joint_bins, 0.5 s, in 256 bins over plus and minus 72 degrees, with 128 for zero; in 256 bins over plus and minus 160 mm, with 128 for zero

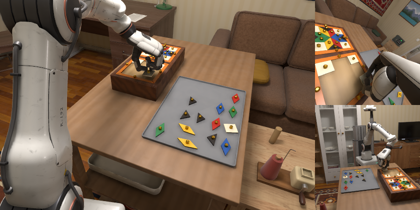R joints -3 27 84 -62 78 70, 707 -92 106, -1 0 -100, 28 -96 0, 0, tips 24 51 155, 26 78 157, 9 62 100, -14 58 89, -30 56 80. Torso joints 342. Base. Camera -87 -218 578, 77 8 -63, 13 -99 3

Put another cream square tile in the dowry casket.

131 130 127 135 126 128 1 128 128 128 128 128 128 128 128 128 128 128 128 128 128 128 128 128 128 128
